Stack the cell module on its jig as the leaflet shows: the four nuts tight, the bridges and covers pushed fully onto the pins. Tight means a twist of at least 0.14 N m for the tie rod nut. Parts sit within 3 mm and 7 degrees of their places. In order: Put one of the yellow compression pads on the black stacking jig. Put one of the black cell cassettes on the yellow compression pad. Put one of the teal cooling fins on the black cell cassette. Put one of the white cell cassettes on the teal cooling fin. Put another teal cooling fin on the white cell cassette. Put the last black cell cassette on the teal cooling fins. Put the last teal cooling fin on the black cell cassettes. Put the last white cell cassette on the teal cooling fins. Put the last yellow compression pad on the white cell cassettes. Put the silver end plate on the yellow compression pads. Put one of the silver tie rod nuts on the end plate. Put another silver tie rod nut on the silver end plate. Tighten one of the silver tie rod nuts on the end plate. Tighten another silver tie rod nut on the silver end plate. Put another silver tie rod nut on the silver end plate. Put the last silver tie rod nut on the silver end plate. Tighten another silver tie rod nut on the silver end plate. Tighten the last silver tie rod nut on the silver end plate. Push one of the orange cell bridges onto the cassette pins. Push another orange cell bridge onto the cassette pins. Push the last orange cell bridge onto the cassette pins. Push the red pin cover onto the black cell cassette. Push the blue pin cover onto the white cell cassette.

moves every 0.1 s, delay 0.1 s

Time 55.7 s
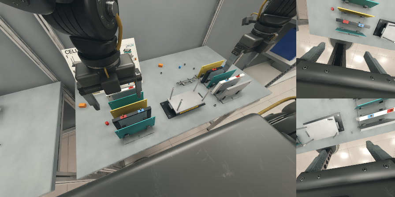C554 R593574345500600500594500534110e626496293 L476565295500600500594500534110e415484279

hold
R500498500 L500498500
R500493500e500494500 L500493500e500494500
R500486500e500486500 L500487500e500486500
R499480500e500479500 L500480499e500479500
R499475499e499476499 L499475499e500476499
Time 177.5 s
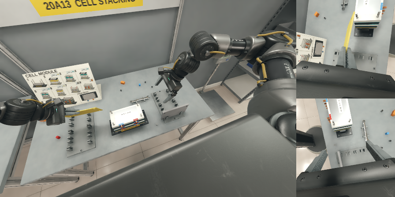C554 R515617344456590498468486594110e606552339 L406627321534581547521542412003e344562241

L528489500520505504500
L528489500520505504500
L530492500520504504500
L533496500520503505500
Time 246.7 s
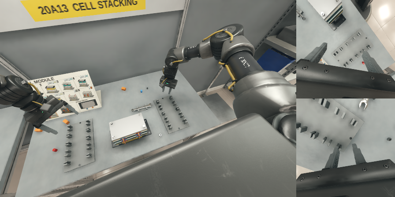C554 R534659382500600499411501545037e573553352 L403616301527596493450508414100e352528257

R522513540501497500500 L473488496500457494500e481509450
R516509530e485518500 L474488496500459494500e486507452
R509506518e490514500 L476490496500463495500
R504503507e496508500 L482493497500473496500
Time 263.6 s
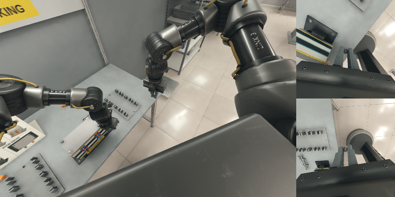C554 R504626342500600500590500457012e556525350 L441661309500600501595500469012e391560298

R456526485500483501500 L492458469499509500500
R466520488500487500500 L502460478499510501500
R478513492500492500500 L513465489499511501500
R491506496500496501500 L524475504499511501500
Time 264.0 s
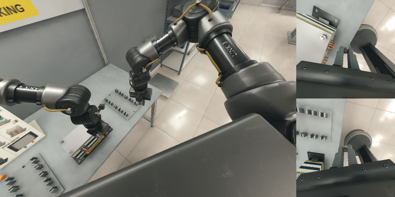C554 R487635337500600500598500479012e537533350 L438645298500600501591500458012e385547295

R498503499 L531484515499510500500
L527492517499508500500
R501500501 L519496513500505500500
L508498506
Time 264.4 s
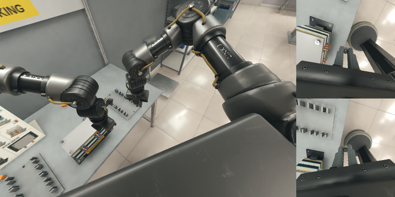C554 R484637336499600500598501482012e534535349 L447638301500600500584500447012e393541300

hold
hold
hold
hold
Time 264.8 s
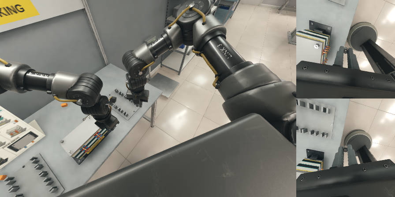C554 R484637336500600500598500482012e535534350 L450637303500600500583500445012e396541301

hold
L501500500
R500500501 L501501500
hold
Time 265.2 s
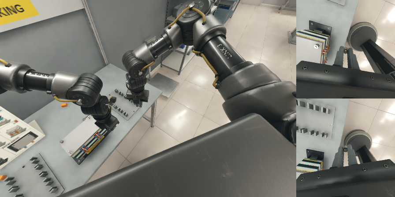C554 R484637336499600500598501482012e534534349 L450637303500600500583500445012e396541300

hold
R501500500
hold
hold
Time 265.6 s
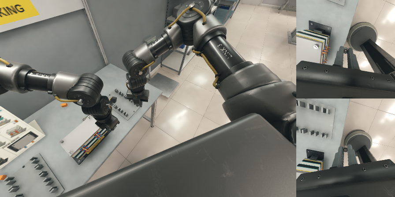C554 R485637336499600500598501482012e534534350 L450637303500600500583500445012e396541301

B501500503
B503500512
B506500526
R498500500500500499500 L498500500 B509500540
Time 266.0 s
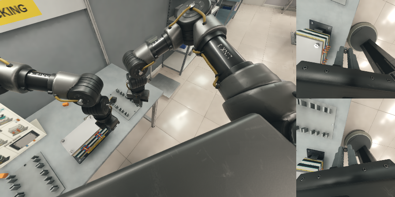C554 R484637336499600500598501482012e535535349 L450637303500600500583500445012e397541302

B512501552
R496500500 B514501562
B516501570
L499500499 B517501574
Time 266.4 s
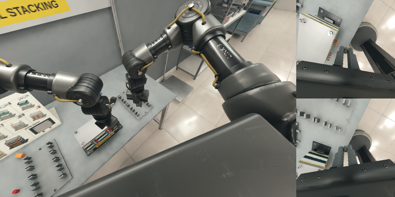C554 R484637336500600500598500482012e537534348 L450637303500600500584500445012e399541302

R500500499 B517501576
B517501576
B517501574
B516501570
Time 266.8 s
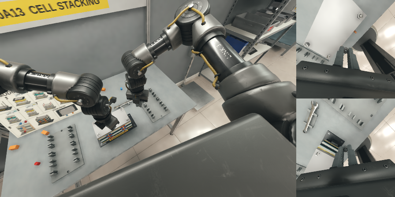C554 R484637336500600500598500482012e537534347 L450637302500600500584500445012e399541303

B514501560
B511501550
B509501539
R503499499 B506500526
